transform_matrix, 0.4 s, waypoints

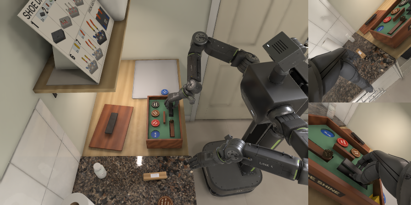R 533 -119 95, 18 4 -98, 97 -15 17, 17, tips 13 25 104, 20 55 105, 5 55 105, -8 35 47, -18 35 43. L 468 285 191, 0 0 -100, -97 25 0, 81, tips 13 10 103, 18 -89 104, 3 -90 105, -11 -90 102, -24 -88 86. Base. Camera 705 624 1088, -6 -62 -78, -99 14 -3
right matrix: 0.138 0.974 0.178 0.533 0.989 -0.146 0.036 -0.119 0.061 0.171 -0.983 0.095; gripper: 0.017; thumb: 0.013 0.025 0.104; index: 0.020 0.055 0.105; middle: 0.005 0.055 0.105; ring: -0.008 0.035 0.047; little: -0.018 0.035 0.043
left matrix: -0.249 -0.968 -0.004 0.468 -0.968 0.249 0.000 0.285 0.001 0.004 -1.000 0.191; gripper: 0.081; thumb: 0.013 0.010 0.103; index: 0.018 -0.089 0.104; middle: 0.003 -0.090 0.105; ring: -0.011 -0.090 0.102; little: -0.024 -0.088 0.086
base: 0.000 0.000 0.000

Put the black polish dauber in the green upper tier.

right matrix: 0.128 0.972 0.196 0.526 0.990 -0.138 0.039 -0.121 0.065 0.189 -0.980 0.085; gripper: 0.003; thumb: 0.014 0.037 0.101; index: 0.019 0.048 0.103; middle: 0.005 0.050 0.103; ring: -0.009 0.035 0.048
left matrix: -0.249 -0.968 -0.003 0.468 -0.968 0.249 0.001 0.285 0.000 0.003 -1.000 0.191
